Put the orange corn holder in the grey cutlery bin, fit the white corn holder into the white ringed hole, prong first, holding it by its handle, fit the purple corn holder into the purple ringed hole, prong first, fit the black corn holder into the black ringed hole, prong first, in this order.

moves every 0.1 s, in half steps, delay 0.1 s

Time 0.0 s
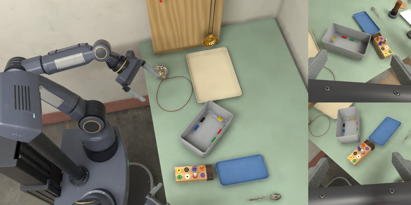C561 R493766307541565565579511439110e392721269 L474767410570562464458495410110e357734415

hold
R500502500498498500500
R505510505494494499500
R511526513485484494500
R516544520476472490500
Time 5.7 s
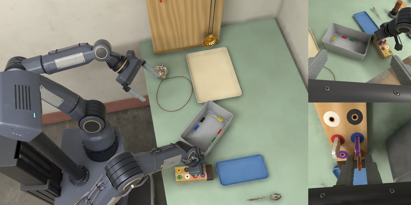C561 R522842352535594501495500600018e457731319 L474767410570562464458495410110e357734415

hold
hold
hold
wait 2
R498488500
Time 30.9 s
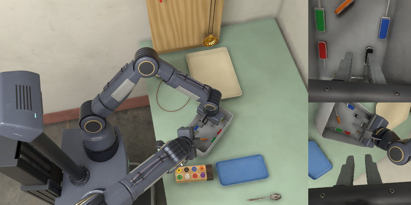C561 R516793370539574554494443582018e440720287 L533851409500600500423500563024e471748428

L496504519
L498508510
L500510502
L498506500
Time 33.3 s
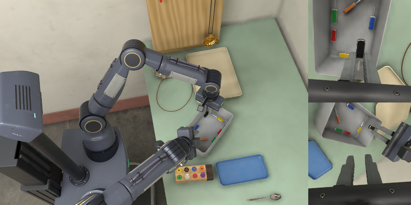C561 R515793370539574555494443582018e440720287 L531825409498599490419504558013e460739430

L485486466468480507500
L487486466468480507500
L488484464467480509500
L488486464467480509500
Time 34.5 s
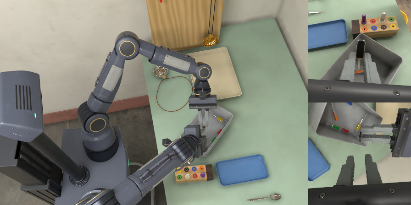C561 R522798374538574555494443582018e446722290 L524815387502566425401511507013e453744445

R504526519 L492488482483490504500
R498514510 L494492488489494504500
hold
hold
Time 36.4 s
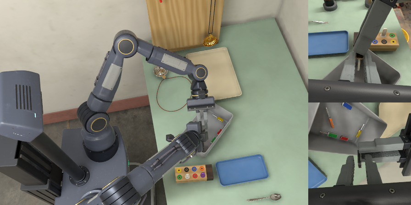C561 R524810382538574555494443582018e455727300 L524813384506557418400508499013e452744448

hold
hold
hold
hold
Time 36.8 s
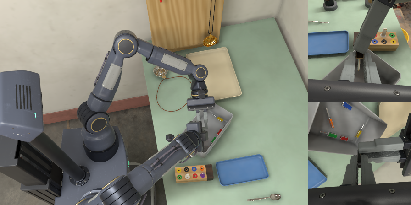C561 R524810382538574555494443582005e455727300 L524813384506557418400508499013e452744448

hold
hold
L498498498500500500511
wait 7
L496486518
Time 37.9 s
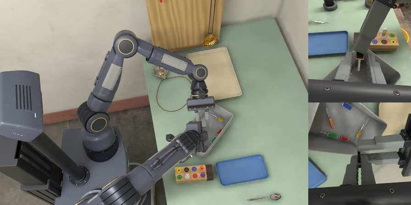C561 R524810382538574555494443582005e455727300 L524813384506557418400508499024e452744448

R497500495498500500500 L493474539502498498500
R489502483492500500500 L490470551515494495500
R479504468483500502500 L489474555528492494500
R468508452473500502500 L487482546534490495500
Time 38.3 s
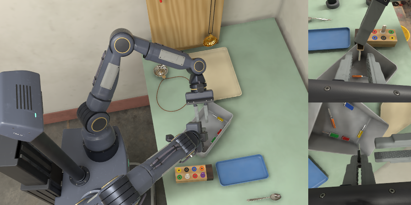C561 R523810381538576553494445583005e454726301 L523809392508561421401510497024e447741447

R462512440467500503500 L489488540536488496500
R459514435464500504500 L489490539536488494500
R460514433462500506500 L490492537534488494500
R460512433462500504500 L490492535534488494500
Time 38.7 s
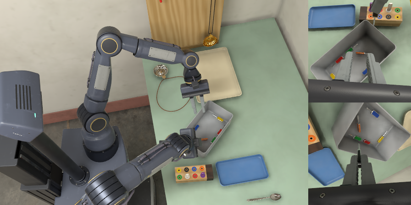C561 R516813369536587534495465594005e445721303 L521806402517578440402515492024e438731441

R459514435462500504500 L490492535536488494500
R461526438464500504500 L488490536536488496500
R467540447470500503500 L488488536534488495500
R479554466481500502500 L490488537534488494500
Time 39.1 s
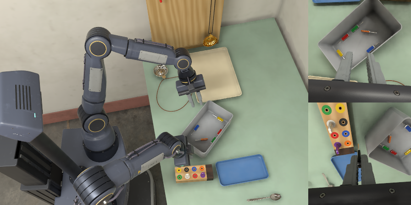C561 R508817356533594509495492600005e439719306 L519805410525590464403522488024e430725435

R491562486 L488488536536488494500
R497554497 L488490536536488496500
R498540500 L488488536534490495500
R498520500 L489488528528492494500
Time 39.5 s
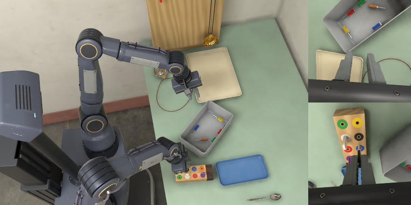C561 R505829351532595501495500600005e441721313 L516803418531595491405529486024e424722431

L491492521519494496500
L495494511511496498500
L498496502504498499500
hold
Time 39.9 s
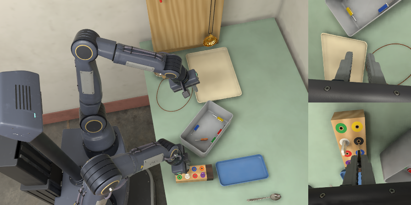C561 R505832351533595502495500600005e442722315 L515801424534594507407534486024e422721430

hold
R498502498
R498506498
R497510497
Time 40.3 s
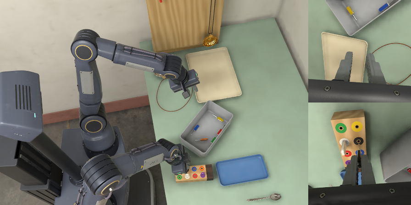C561 R505832351533595502495500600005e442722315 L515801423534594508407535486024e422721429

R497510497
R498512500
R498516500
R498520498
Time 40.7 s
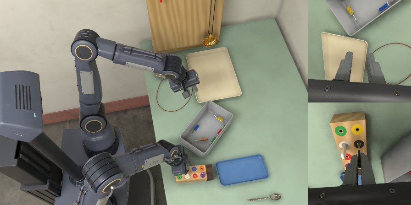C561 R505835351533595502495500600005e443723316 L515801423534594508407535486024e422721429

R498520498
R498518498
R498516498
R498510498
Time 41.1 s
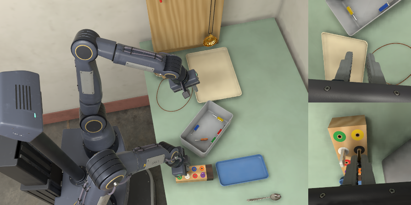C561 R505839351533595502495500600005e445724319 L515801423534594508407535486024e422721429

hold
hold
R498504498500500500513
hold
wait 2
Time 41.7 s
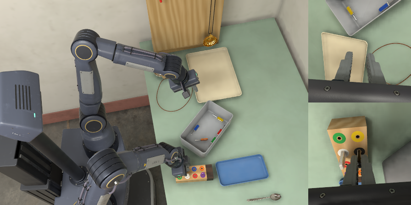C561 R505840351533594502495500600005e445725320 L515801423534594508407535486024e422721429

hold
hold
hold
hold
R498486500500500500512
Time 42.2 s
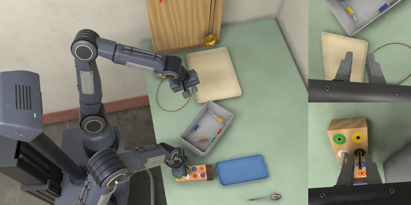C561 R505841351533595502495500600018e446725320 L515801423534594508407535486024e422721429

R498472500
R498458500
R497448497
R489440493
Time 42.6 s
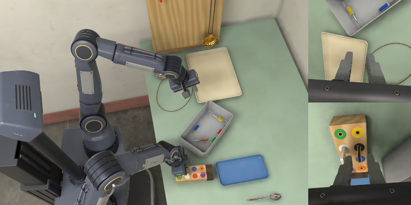C561 R505836351533595502495500600030e443723317 L515801423534594508407535486024e422721429

R481434492
R470430487
R465432482
R469442483
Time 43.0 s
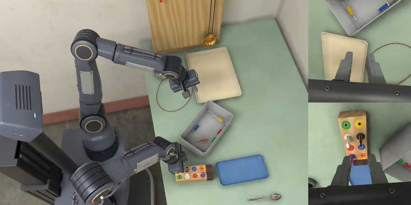C561 R501821350533594502495500600030e435718307 L515801423534594508407535486024e422721429

R478458487
R487478493
hold
hold
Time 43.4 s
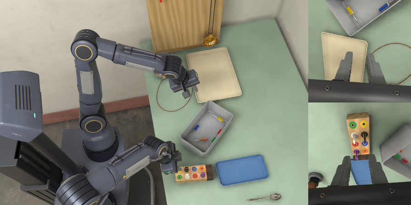C561 R496812347533594502495500600030e429716299 L515801423534594508407535486024e422721430

R498498500
R498498500
hold
hold
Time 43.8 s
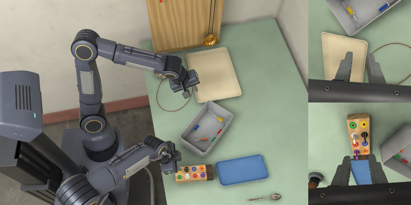C561 R496812347533595502495500600030e429716299 L515801423534594508407535486024e422721429

hold
hold
hold
hold
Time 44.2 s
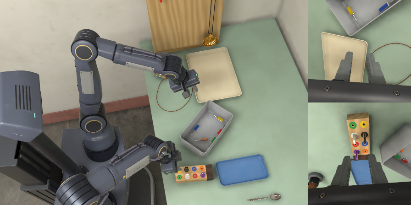C561 R496812347533595502495500600030e429716299 L515801423534594508407535486024e422721429

done
